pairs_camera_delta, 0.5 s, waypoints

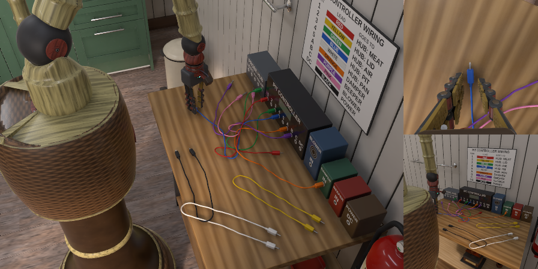R -22 -113 1599, 2 71 71, 77 -47 44, 28. Base. Camera 1088, -3 -70 -71

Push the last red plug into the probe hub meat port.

position x=+0 y=+4 z=+4 rotation rx=+0.1 ry=+0.2 rz=+0.0 grip=-28 | base forward=+0 left=+0 turn_left=+0.0
